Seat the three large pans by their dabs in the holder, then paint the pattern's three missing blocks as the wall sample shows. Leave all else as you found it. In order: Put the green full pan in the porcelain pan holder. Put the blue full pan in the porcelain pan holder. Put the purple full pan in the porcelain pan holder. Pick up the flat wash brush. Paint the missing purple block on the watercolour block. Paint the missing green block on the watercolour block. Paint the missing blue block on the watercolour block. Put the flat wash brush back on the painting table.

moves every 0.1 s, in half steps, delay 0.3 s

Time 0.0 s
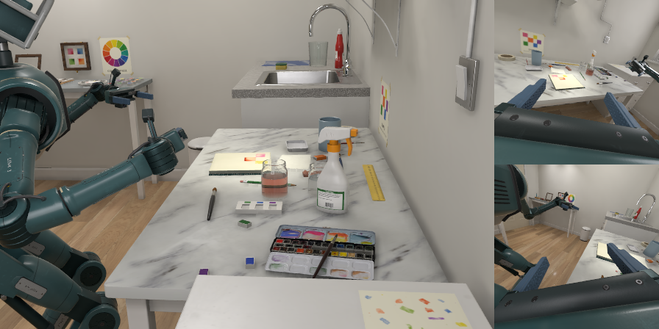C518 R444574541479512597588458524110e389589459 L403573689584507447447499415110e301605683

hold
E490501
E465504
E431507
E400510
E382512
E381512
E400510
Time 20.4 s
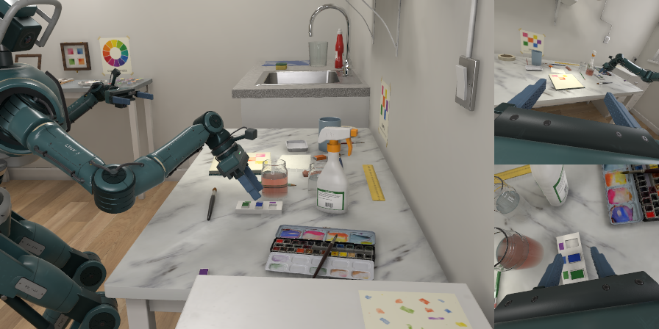C518 R506608539557582493489499401052e429584486 L403573689584507447447499415110e301605683

R467434409500498500500
R467446407
R466464405500496500500
R467480409
R467500407498496501500e399352455
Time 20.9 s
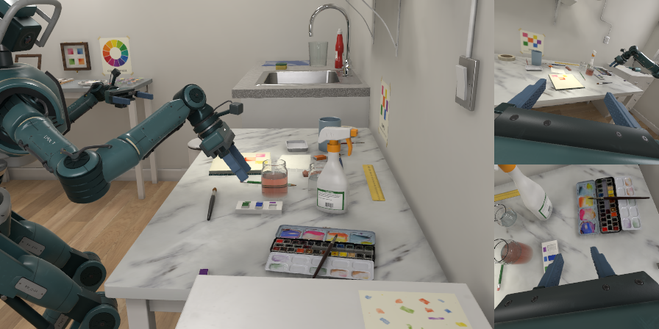C518 R498589517557582495491500400052e419570468 L403573689584507447447499415110e301605683

R465522402e403376476
R464542396500498500500e414410490
R463556402
R465564410500498500500
R468566411500498500500
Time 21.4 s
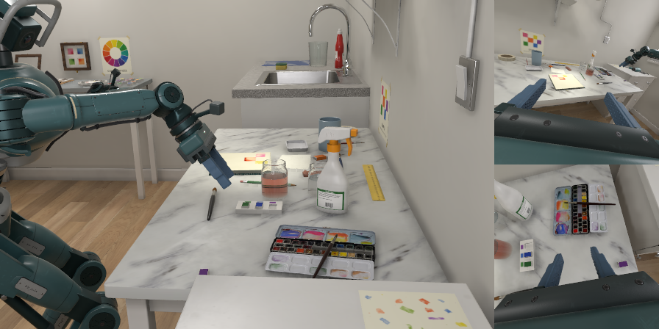C518 R489586492557582496494499400052e395536453 L403573689584507447447499415110e301605683

R472566420500498500500
R477568436500498500500
R485558460
R494542485
R497524497
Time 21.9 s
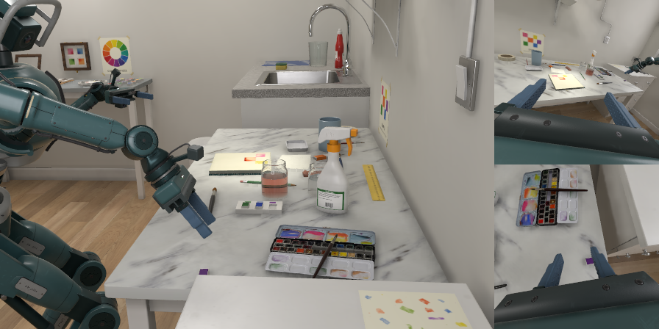C518 R480603468558582497496499400052e382526453 L403573689584507447447499415110e301605682

hold
R500502500
hold
hold
hold
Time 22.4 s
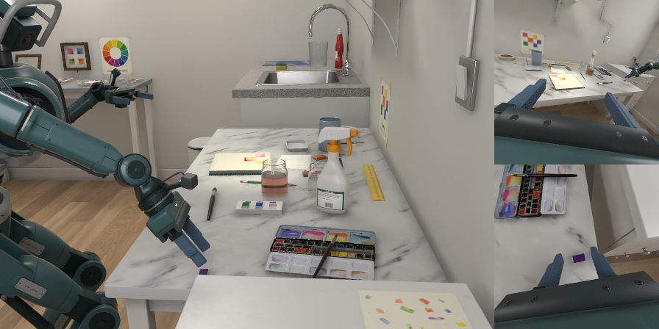C518 R478612463558582497496499400052e383528453 L403573689584507447447499415110e301605682

R501510502
R501520502501498502500
R502530499502498501500
R502534499
R502530499
R500520500
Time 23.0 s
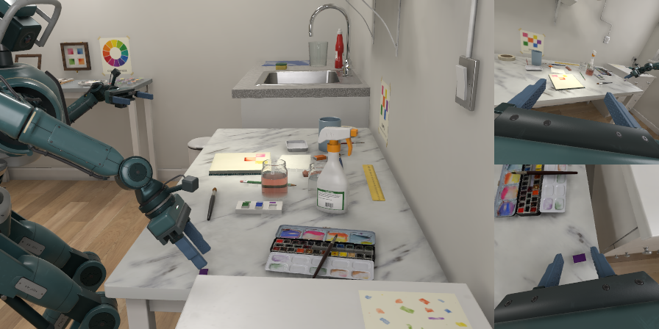C518 R478614463557582498497499400052e384529453 L403573689584507447447499415110e301605683

R501510502
hold
hold
R499500498500500500474
hold
